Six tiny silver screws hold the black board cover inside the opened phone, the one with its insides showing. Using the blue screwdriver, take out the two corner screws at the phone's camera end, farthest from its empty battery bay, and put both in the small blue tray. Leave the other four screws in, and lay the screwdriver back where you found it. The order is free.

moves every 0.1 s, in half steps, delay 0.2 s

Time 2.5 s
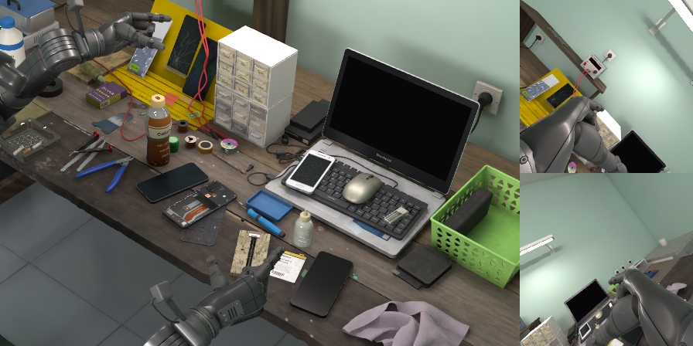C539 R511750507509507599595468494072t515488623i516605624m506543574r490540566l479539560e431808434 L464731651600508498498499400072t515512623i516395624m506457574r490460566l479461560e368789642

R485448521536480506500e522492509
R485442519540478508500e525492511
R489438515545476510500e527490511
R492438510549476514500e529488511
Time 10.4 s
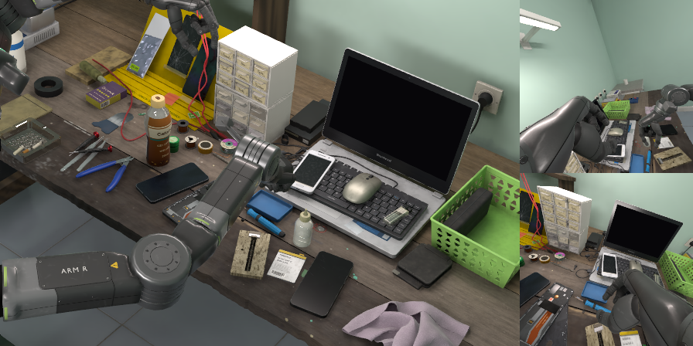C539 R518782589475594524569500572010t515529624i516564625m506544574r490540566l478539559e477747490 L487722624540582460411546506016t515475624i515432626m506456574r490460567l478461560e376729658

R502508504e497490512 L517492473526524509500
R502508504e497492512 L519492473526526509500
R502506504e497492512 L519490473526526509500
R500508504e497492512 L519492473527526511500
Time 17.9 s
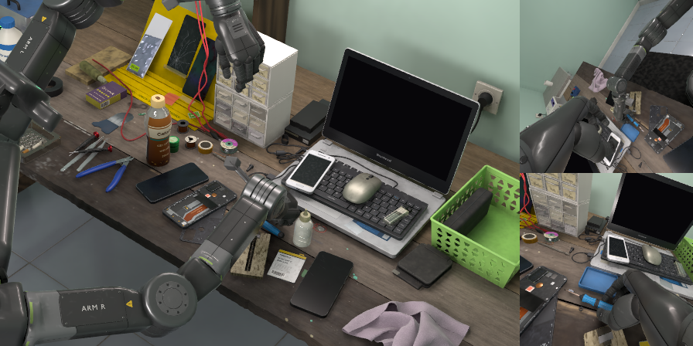C539 R523809594475594523569500573004t516532624i516559625m506544574r490540566l478539559e477775499 L502729606502598521444484581016t515475624i515432626m506456574r490460567l478461560e421706634

Rt500506499i500496499m500500497r500500497
Rm500500497r500500497l500500498
Rm500500497r500500497l500500498
Rt500507498i501493498m500500497r500500497l500500498
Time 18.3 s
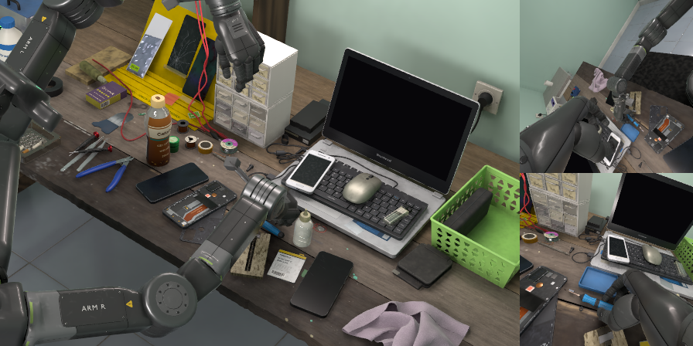C539 R523810595475594524569500573003t516533624i516559625m506544570r490540562l479540556e477775499 L502728606502598521444484581016t515475624i515432626m506456574r490460567l478461560e421706634

Rt500508497i501492497m500500497l500501498
R498496498t501510497i502490497m500500497r500501497l500501498 Lt500498501i500503500
R498462498t500509497i501491497m500500497l500501498e510464498 L500502492t500497500i500504499r500500499
R498424496502498498500t501505499i501495499e518432489 L499502486t501490498i502511497m500501498r500500498l501500498
R496410492500496490500t501506498i501495498r500501499e519420483 L499502480t500498499i500503499m500501500r500500499l501500500
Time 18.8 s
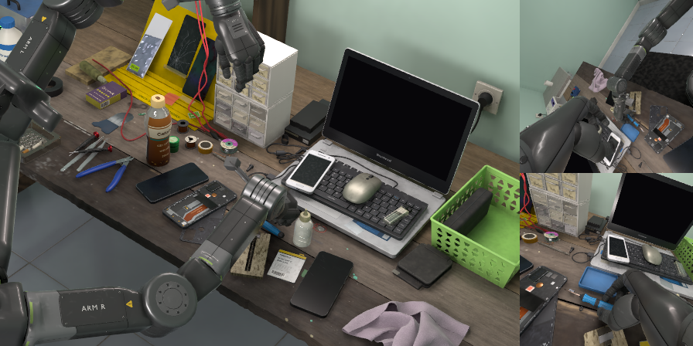C539 R523809594475594523569500573003t515533624i516559625m506544566r490540559l478540553e477775499 L502729606502598521444484581015t515474624i515432626m506456574r490460567l478461560e421706634

R490420490497494480500t501505499e517424479 L499502478t500501501i500498501
R485436489493490472500m500500501r500501500e513440475 L499504478t499504501i499495502m500500501r500500501l500500501
R483448485492488466500l500500501 L501504478
R481458481492488464500 L501506476
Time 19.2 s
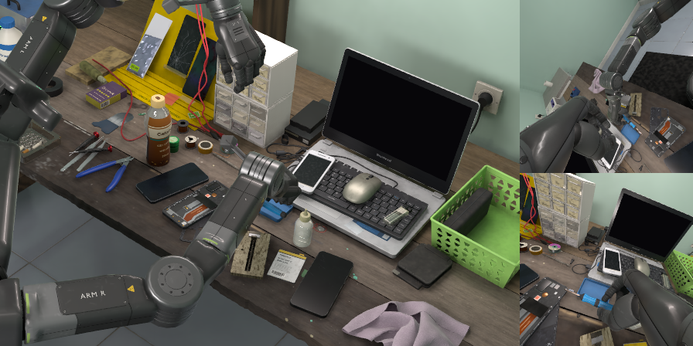C539 R522793594481596522567496574003t516533624i516559625m506544564r490542557l478541552e481761494 L503729602502598521444484581008t515470624i516438624m506457574r490460565l479461559e422705633

R479458479492490464500t500507498 L501504474
R477464479492488464500t501508497i501493498m500500499l501500500 L501502472
R477470479492488464500t501510497i501492498r499501499l501501499 L501504472e514502493
R481476479492488464500t501511497i501490497m500501498 L501506472e516506495
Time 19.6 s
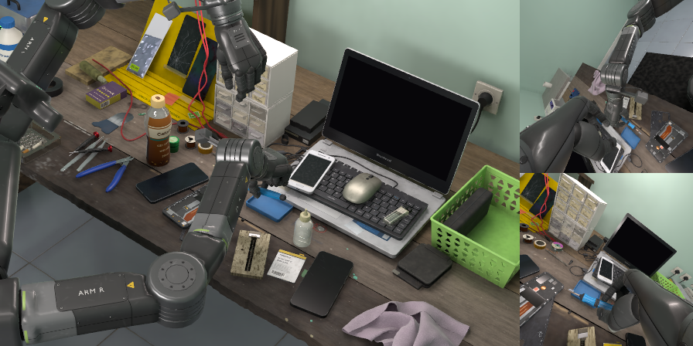C539 R520783590505599516558484580004t516533624i516559625m506544565r490542557l478541553e484753487 L503730598502598521444484581011t515472624i515435626m506457574r490460566l479461560e423705632

R481476481492488462500t501508498i501491497l500501499 L503506474e516506495
R481478481492488464500t501510497i501490496r500500499 L503502474e514502491
R481476481492488464500t501508497i501492497l500500499 L501502474
R481480481490488464500t501507498i501493498 L501504472
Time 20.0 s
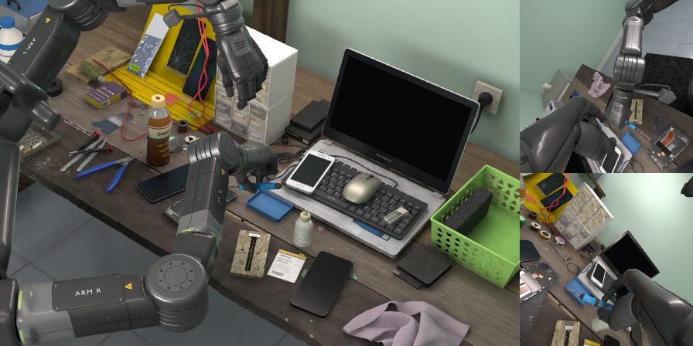C539 R517777586530595512545475586003t516534624i516559625m507545563r490543557l478542552e485748481 L504730592502598521444484581011t515472624i515435626m506457574r490460566l479461560e425705631

R481478481492488462500t501505499i501496499 L501504472
R481478481492488462500m500499501r500500501l500499501 L501504474
R481480479492490464500m500499502 L501504476
R481480481492490464500l501499501 L501504478
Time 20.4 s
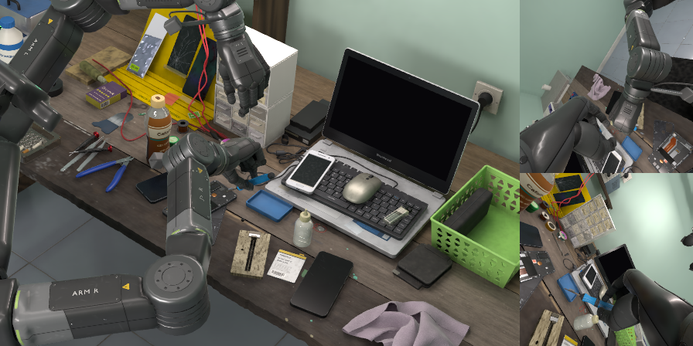C539 R514771582554583510529470591004t516533624i516559625m507545563r490543556l478542551e485744476 L505731587502598521444484581011t515472624i515435626m506457574r490460566l479461560e427705629

R483480479492488464500e497478480 L501504478
R481476477490488464500r500500501 L501502480
R479472477492488464500 L499502480e514508495
R479474481492488464500 L499502480e520520501
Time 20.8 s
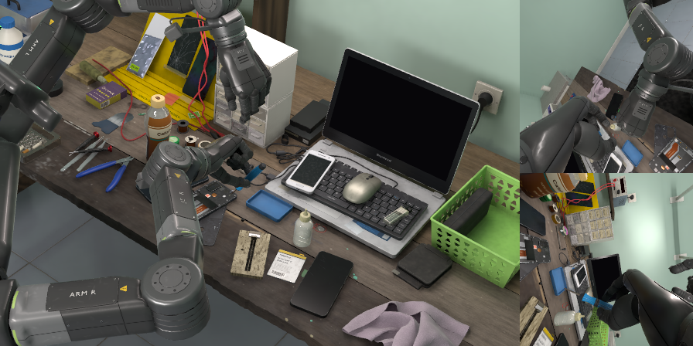C539 R511766578574567511513469594003t516533624i516559625m507544565r490543557l478541552e485741471 L506732583502598521444484581011t515472624i515435626m506457574r490460566l479461560e428704627

R481476485492490462500 L501504482e524522501
R484480493492490462500 L501504484e522522501
R486484503492488466500 L499504484e524526501
R487486523495492476500 L499504486e532536501
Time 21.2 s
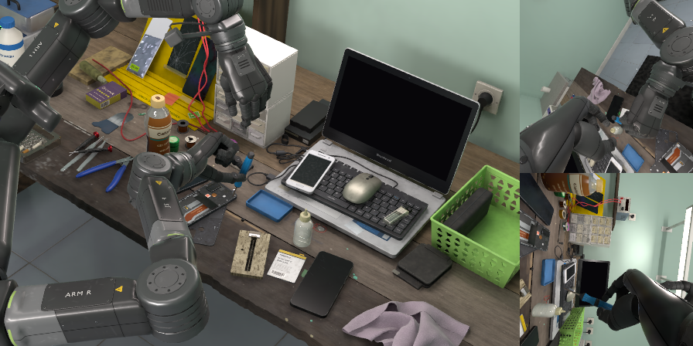C539 R508759575588545515497474596003t516533624i516559625m507544565r490543558l479541552e484737467 L506732579502598521444484581011t515472624i515435626m506457574r490460566l479461560e431707627

R490486537497496486500 L499502488e538544500
R491492528 Le526530499
hold
hold
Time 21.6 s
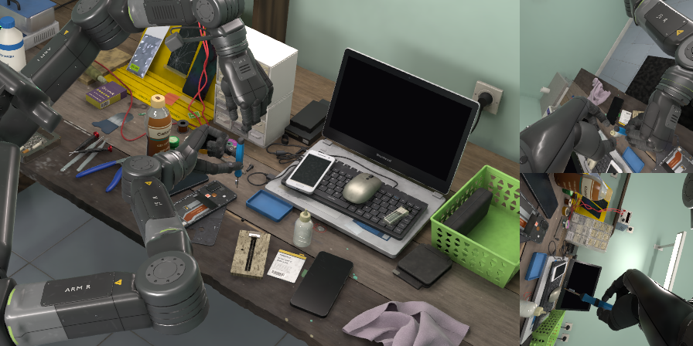C539 R506755579594529519487479597003t516533624i516559625m507544565r490543558l479541552e484735471 L506732576502598521444484581011t515472624i515435626m506457574r490460566l479461560e437714628

L498500496500500498500
hold
hold
hold
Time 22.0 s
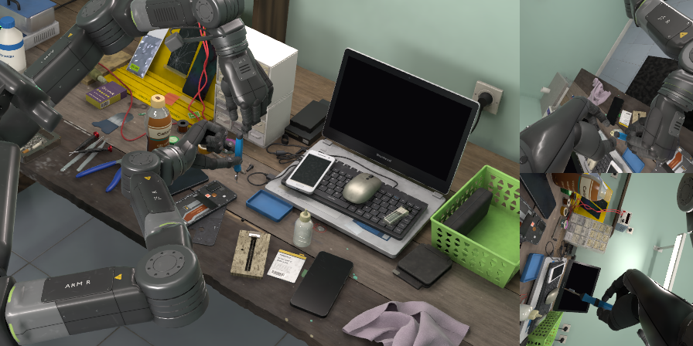C539 R505755580594529519487479597003t516533624i516559625m507544565r490543558l479541552e483735472 L506732576502598520444484581011t515472624i515435626m506457574r490460566l479461560e438716628

hold
L498518500
L498536502
L498544506498500502500
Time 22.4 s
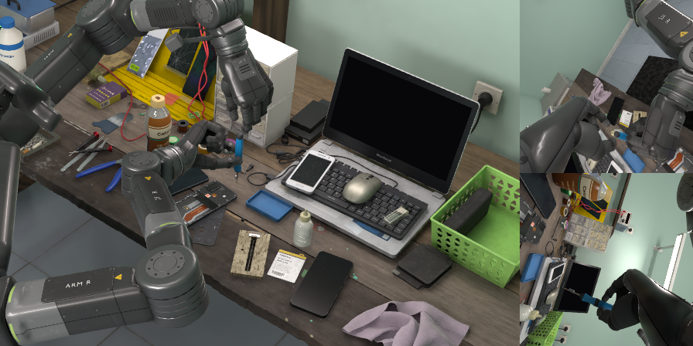C539 R505755580594529519487479597003t516533624i516559625m507544565r490543558l479541552e483735472 L507732576502598520444485581011t515472624i515435626m506457574r490460566l479461560e438716628

L498544506
L498538504498500500500
L498530502498500500500
L498518500
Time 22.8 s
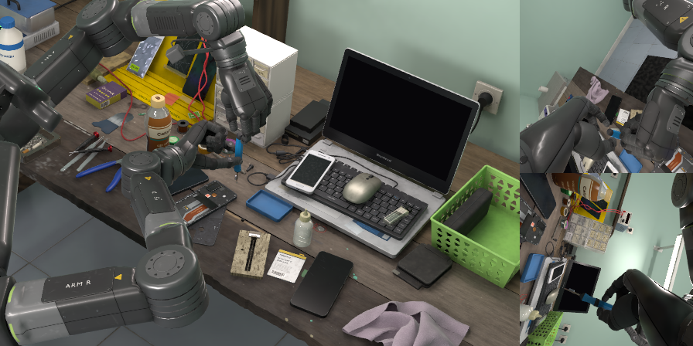C539 R505755581594529519487479597003t516533624i516559625m507544565r490543558l479541552e483735472 L507741578502598519444485581011t515472624i515435626m506457574r490460566l479461560e437720632

hold
hold
L500500498
hold
hold
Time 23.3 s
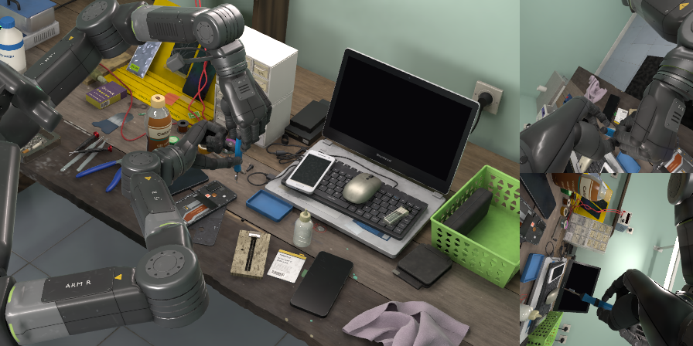C539 R505755580594529519487479597003t516533624i516559625m507544565r490543558l479541552e483735472 L507745578501598518444486582011t515472624i515435626m506457574r490460566l479461560e437722633

hold
Lt500495500i500506500
hold
Lt500495500i500506500
Lt500496500i501507500
Lt500496499i501506498
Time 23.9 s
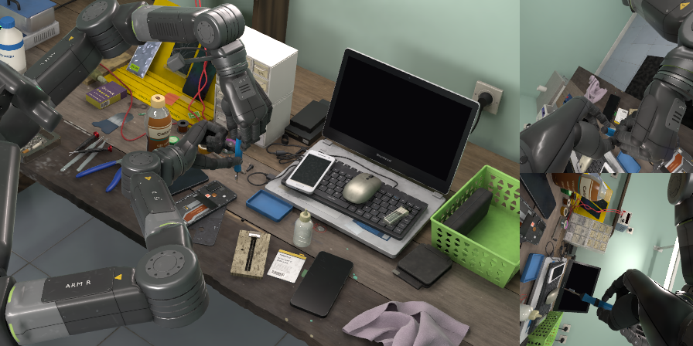C539 R505755580594529519487479597003t516533624i516559625m507544565r490543558l479541552e483735472 L507744579501598518444485582006t515469624i515439626m506457574r490460566l479461560e437722633

Lt502485495i503516493m500500498r500500498l500500498
Lt503475489i505525487m500500497r500500497l501500497
Lt503471487i505527486m500500497
Lt503472488i505527487m500500497r500500497l501499497
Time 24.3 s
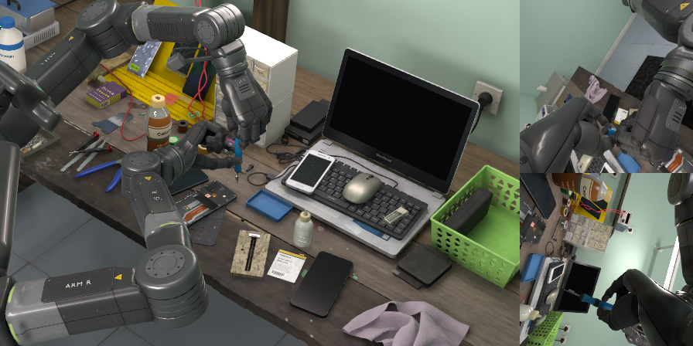C539 R505755580594529519487479597003t516533624i516559625m507544565r490543558l479541552e483735472 L507744579501598518444486582003t515467624i516442625m506457574r490460566l479461559e437722633

Lm500500497r500500497
L498500498m500500497l500500498
Lm500500497r500500497l500500498
hold
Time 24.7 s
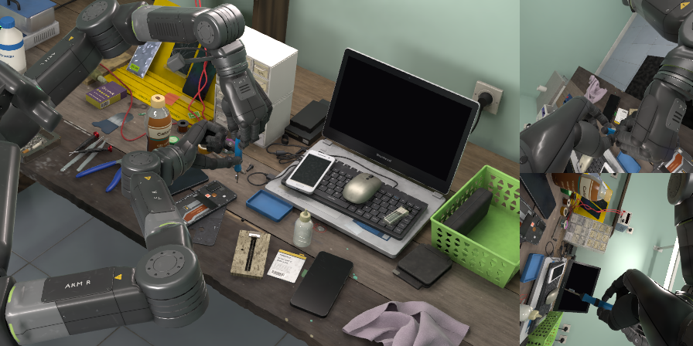C539 R505755580594529519487479597003t516534624i516559625m507544565r490543558l479541552e483735472 L507745579501598518444486582001t515466624i517442625m506457570r490460562l479460556e437722633

Lm500500497r500499497l500499498
hold
Rt500502499i500497499 Lt504473488m500500497r500499498l500499498
Rt500499500i500499500
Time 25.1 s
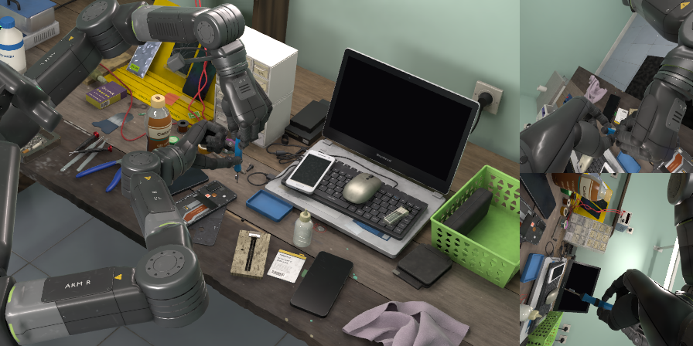C539 R505755580594529519487479597003t516534624i516560625m507544565r490543558l479541552e483735472 L507745579501598518444486582001t515466624i517442625m506456567r490460559l479460553e437722633

Ri500501500
Rt500498500i500502500 Lm500499499r500499499l500499499
Rt500498500i500502500
Rt500497500i500503500
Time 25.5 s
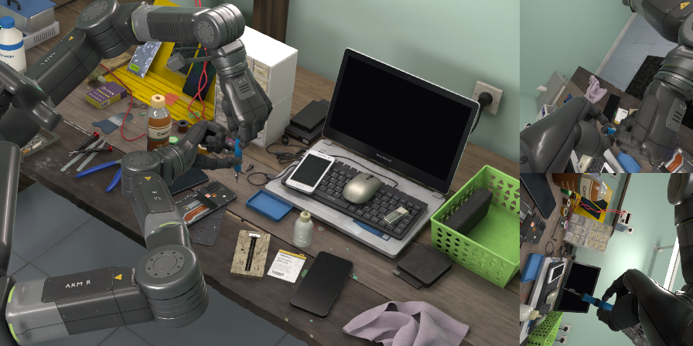C539 R505755580594529519487479597005t516533624i516561625m507544565r490543558l479541552e483735472 L507744579501598518444486582001t515465624i517442625m506456564r490459557l478459552e437722633

Rt500496500i500504500m500499503r500499503l500499502 Lm500499499r499498499
Ri499504500m500499505r500498504l500499504
Rm500500504r500500504l500499503
Rt499498500m500501504r500501503
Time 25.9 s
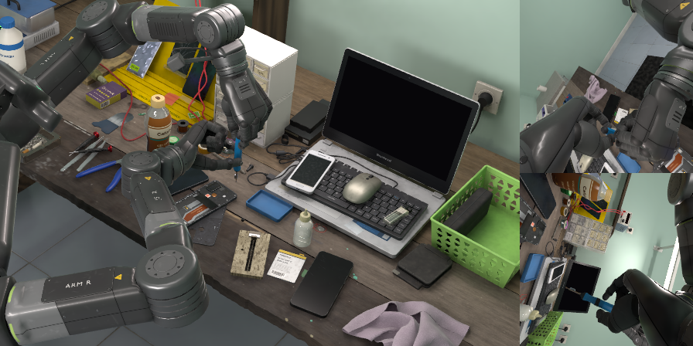C539 R505755580594529519487479597010t516529624i516564625m507544566r490542559l478540553e483735472 L507744579501598518444486582002t515465623i517442625m506455563r490457556l478458551e437722633

Rm500501503r500500502l500500502
Rr500500502
Rm500500502
Rr500500502l500500502
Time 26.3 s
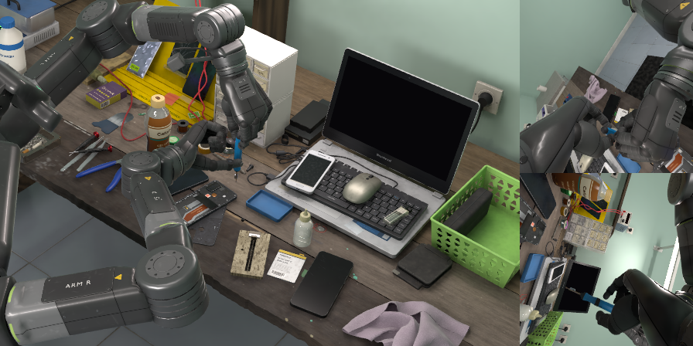C539 R505755580594529519487479597014t515527624i515567625m507544571r490542563l478540556e483735472 L507744579501598518444486582002t515465623i517442625m506455563r490457556l478458551e437722633

Rm500500502
R484500495r500499501
R456502492m499500501r500499501l501500501
R436502491
R436504491e495488518
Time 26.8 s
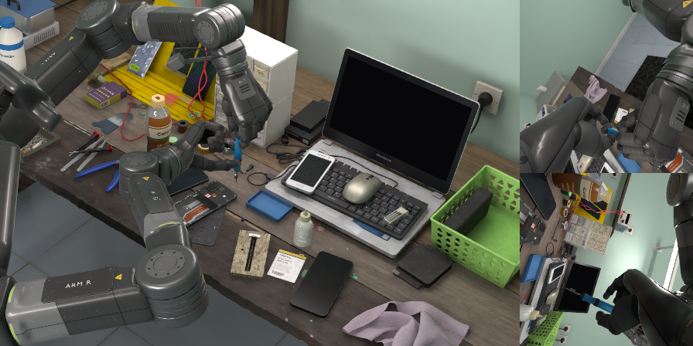C539 R503755580594529519487479597014t515527624i515567625m507544574r490541565l478539559e483735472 L507745579501598518444485582002t515465623i517442625m506455563r490457556l478458551e437722633

R453504490e495488514
R478502493 Lt505473488
L500502498
hold
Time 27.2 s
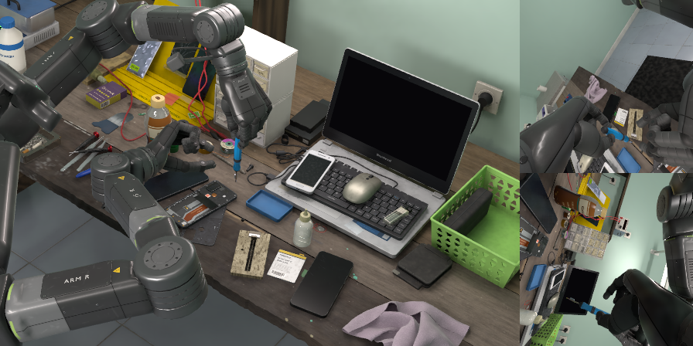C539 R492755579594529519487479597014t515527624i515567625m506544574r490541566l479539559e483733475 L507744579501598518444486582002t515465623i517442625m506455563r490457556l478458551e437721633

hold
Rt504502501i500503500m500500501
Rt528515497i499522500m500502518r500499507l500500501
Rt547534485i502551492m498527545r498507532l499500516
Rt547551468i508566477m497578545r494547553l493521540
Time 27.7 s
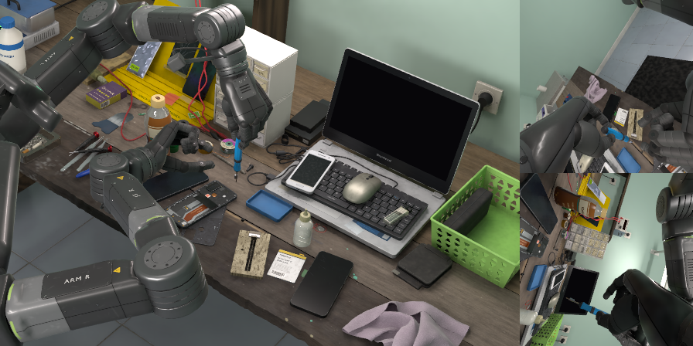C539 R492755578594529519487479597014t515527624i515567625m506544574r490541566l479539559e483733475 L507745579501598518444485582002t515465624i517442625m506455563r490457556l478458551e437722633

Rt521558457i510550475m499605509r491592533l483564537
Rt497547463i509527480m501582484r490594500l481578512
Rt490527478i505510491r499561478l485559490
Rt494508493i501500500m500507493l496520490
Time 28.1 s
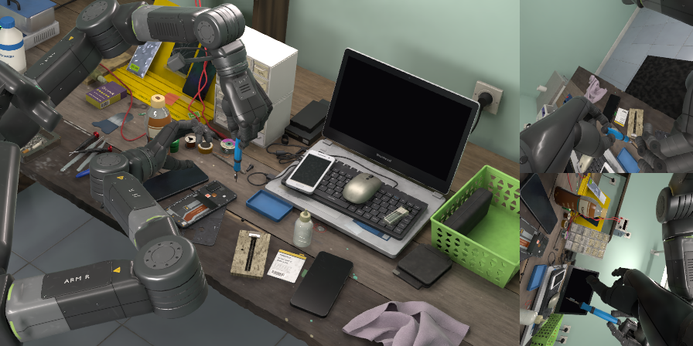C539 R492755578594529519487479597033t570575597i521632608m503614625r483583621l473560600e483733475 L507744579501598518444486582002t515465624i517442625m506455563r490457556l478458551e437722633

Rt498493506i494477518m499481513r503497503l499504497
Rt493478513i491445529m499428518r503451521l503480511
Rt482465512i492421522m501400485r506409501l511441506
Rt469457502i498428507m503418457r507410462l517426479
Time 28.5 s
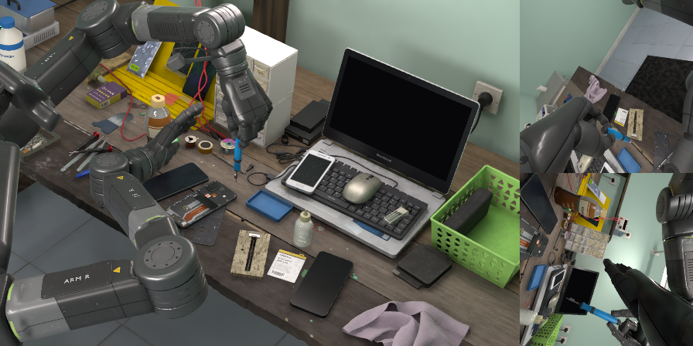C539 R492755578594529519487479597026t560600577i524636605m504647608r482642601l459616592e483733475 L507744579501598518444486582002t515465624i517442625m506455563r490457556l478458551e437722633

Rt471464494i501458498m502462454r506447450l514445461
Rt480476495i501486497l509480465
Rt491490497i500496499m501499492l504497484
Rt495497497m500500497r500500494l501500494
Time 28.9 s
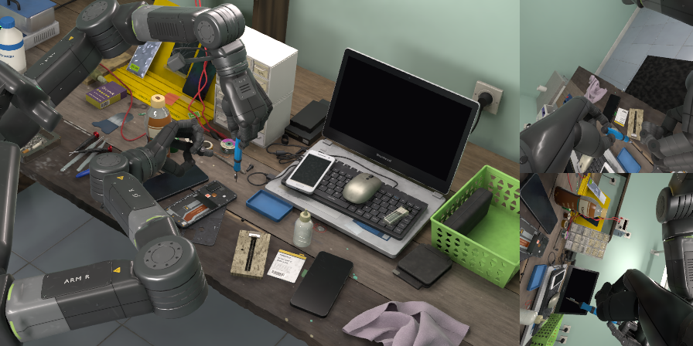C539 R492755578594529519487479597000t532556586i517552626m506545582r490541580l474541578e483733475 L507744579501598518444486582002t515465624i517442625m506455563r490457556l478458551e437722633

R496508502504506504500l500500496 L496504504t506473488
R492520508515514513500t499499498 L493510516498502500500
R491528514521518519500t499499498 L491516530496504500500e491522520
R493532514523520521500t499499498 L490520539494504500500e485526527
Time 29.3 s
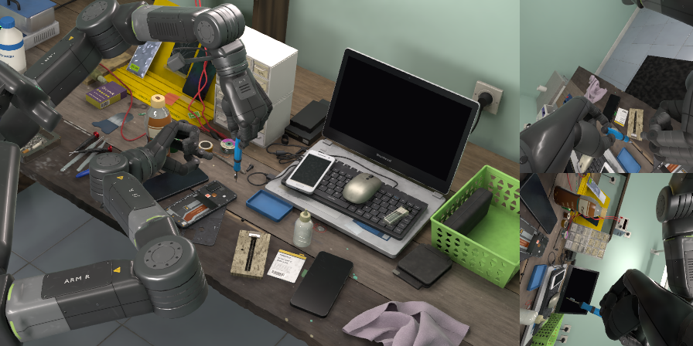C539 R492756579594530518489478597000t523545583i517548625m506544574r490540567l478538561e483734476 L507745579501598518444485582002t516465624i517442625m506455563r490457556l478458551e437722634

R493530512521522521500t498500498 L488522541496504500500e483526527
R490528510521522521500t499500499 L488520541496504500500
R491530512523522521500 L488522543496506502500
R493532512523522521500 L488522543494506502500
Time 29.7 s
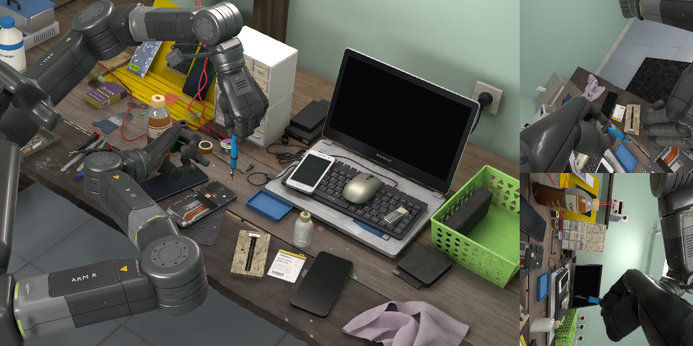C539 R490762582590542510507463593000t522544581i517548625m506544574r490540566l478538560e483742485 L505748587502599515446488584002t517465624i517442625m506455563r490457556l478458551e433727639

R493532512523522521500 L488522543e471508521
R492530510523520521500 L488522543496504500500e473506519
R492530510523520521500 L486520543496506500500
R492530510521522521500e488534535 L488524543494506502500
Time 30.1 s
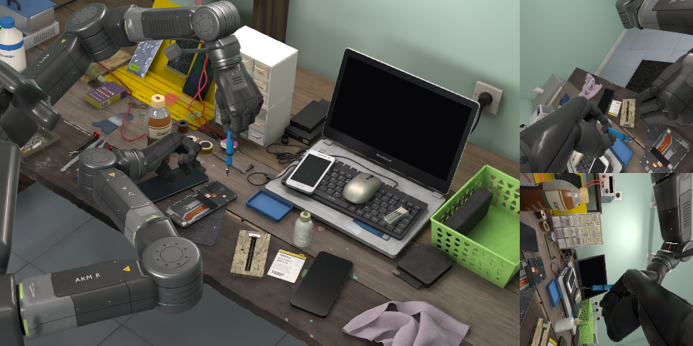C539 R488769584584555504528451583000t521544580i517548625m506544574r490540566l478538560e482752494 L503753596501599511449491586002t517465624i517442625m506455563r490457556l478458551e428731644

R495530512521522521500e486530535 L488522543494504500500t503473488e477508515
R493530512521520521500 L488522543496504500500e477502513
R492530510523520521500 L488518543496504500500
R492530510523522521500e483530527 L488522543496504502500
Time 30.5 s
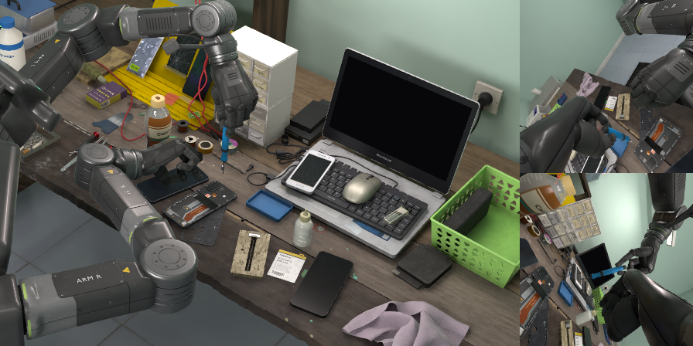C539 R487776587574567501549445568000t521544580i517548625m506544574r490540566l478538560e479760501 L501758606501600507453494588002t517465624i517442625m506455563r490457556l478458551e422734648

R494532510521522521500e485516527 L488524543496504502500
R494532510521522521500e487504523 L488524543496504500500e484506509
R492534510523520521500e487502521 L488522539496504500500e484502507
R491540512523520521500e485514523 L490524537496504500500
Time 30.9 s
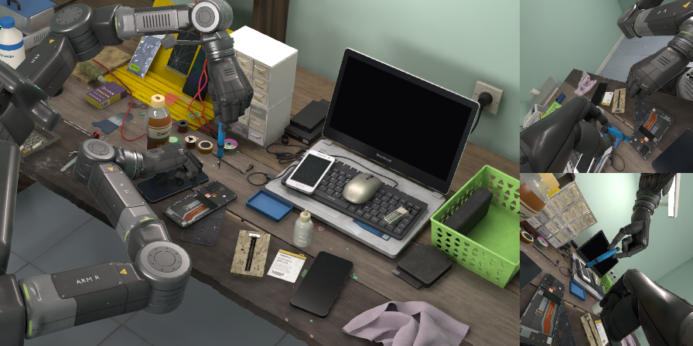C539 R485783590563578503567445550000t521544580i517548625m506544574r490540566l478538560e476766506 L498763616500600504456497590002t517465624i517442625m506455563r490457556l478458551e418736651

R493548512523522521500e483530521 L491530530496504500500
R494548510521522521500 L493532522498504500500
R494546508521520519500 L495528512e494502504
R494548504519516517500 L496528502e496496502
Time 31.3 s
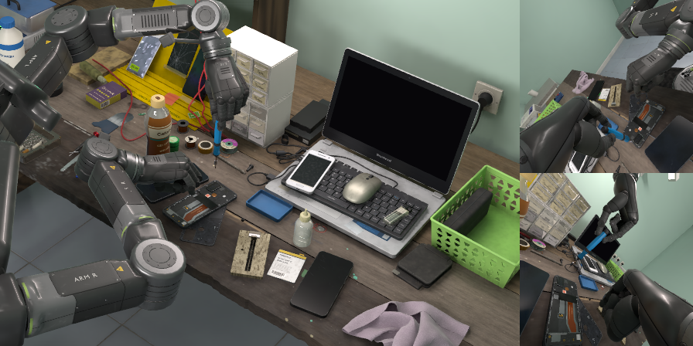C539 R483792593550586507582450529000t521544580i517548625m506544574r490540566l478538560e473770510 L496768624500600500458500591002t517465624i517442625m506455563r490457556l478458551e415739653

R496550500513510511500 L498524498500500500500e498498502
R500552498 L498522498e500502500
R500538498 L500514498
R498518498500500500500
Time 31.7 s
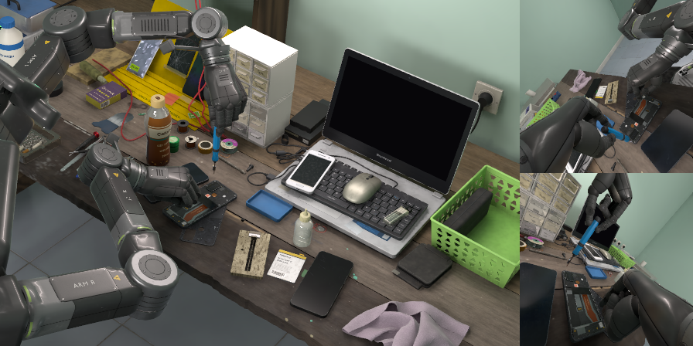C539 R482802595540590513590458513000t521544580i517548625m506544574r490540566l478538560e469778512 L496774626500600500459500591002t517465624i517442625m506455563r490457556l478458551e414739654

hold
hold
hold
R500502498 L498502498
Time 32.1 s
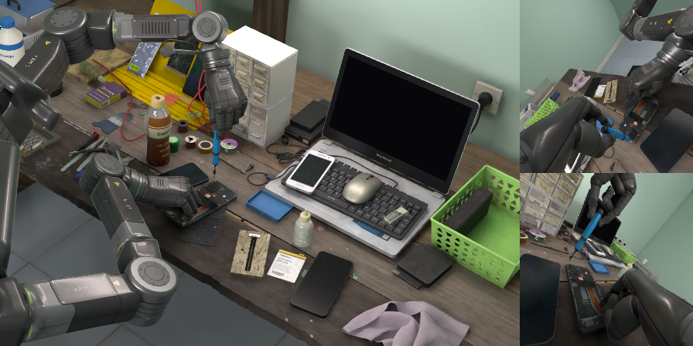C539 R482807595540591513590458512000t521544580i517548625m506544574r490540566l478538560e469781511 L496776626500600500459500591002t517465624i517442625m506455563r490457556l478458551e414739654

R500504498
R500506498
R498506498
R498506498
R500506498
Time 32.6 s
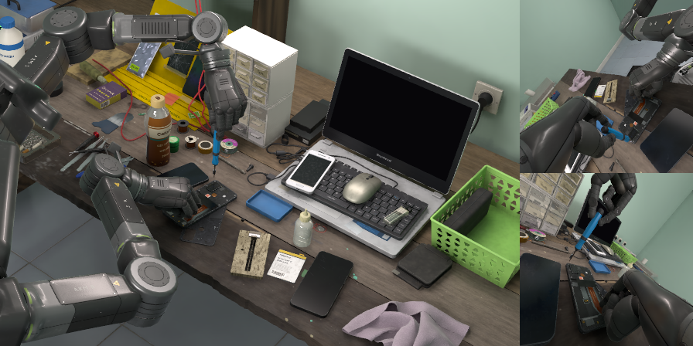C539 R483808595540591513590458512000t521544580i517548625m506544574r490540566l478538560e469781511 L496776626500600500459500591002t517465624i517442625m506455563r490457556l478458551e413739654

R500506498
R498506498
R498506498
R498508498
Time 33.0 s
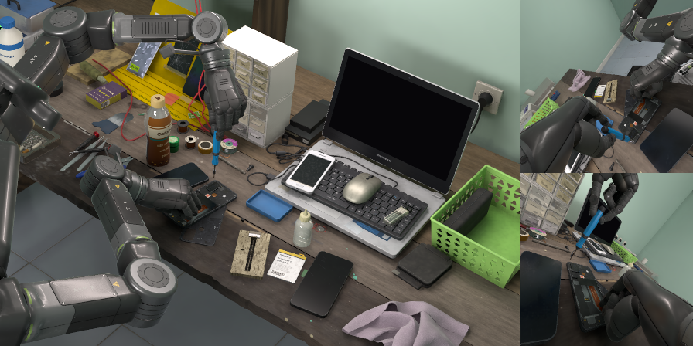C539 R483809595540591513590458512000t521544580i517548625m506544574r490540566l478538560e468782511 L496776626500600500459500591002t517465624i517442625m506455563r490457556l478458551e413739654

R500510498
R500500498
hold
hold
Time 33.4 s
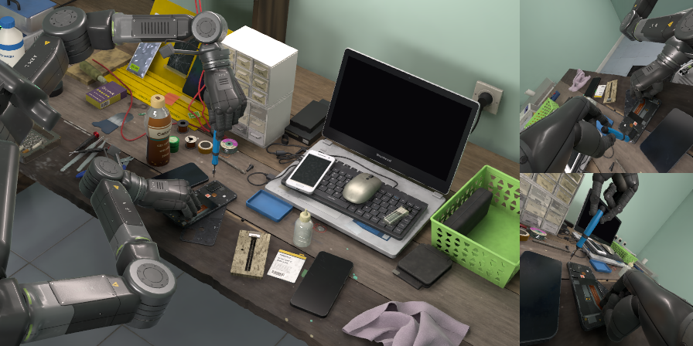C539 R482809595541590514590458512000t521544580i517549625m506544574r490540566l478538560e468782511 L496776626500600500459500591002t517465624i517442625m506455563r490457556l478458551e413739654

hold
Lt503474489i505528486
R498502498i499499500
L500504496
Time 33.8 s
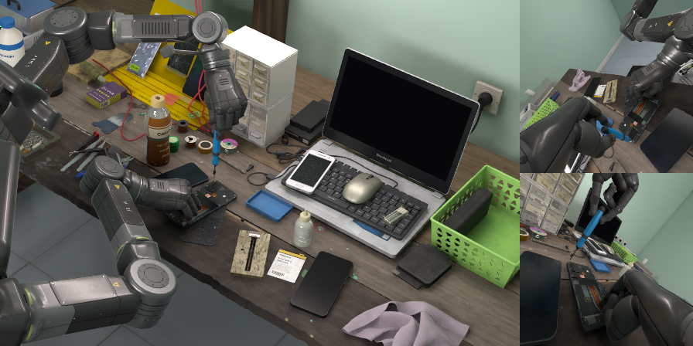C539 R483809595540591513590458512000t521544580i517548625m506544574r490540566l478538560e468782511 L496776626500600500459500591002t517465624i517442625m506455563r490457556l478458551e413740654

L502508494
L502510494
L500508496
Ri499501500 L498506498e500496500
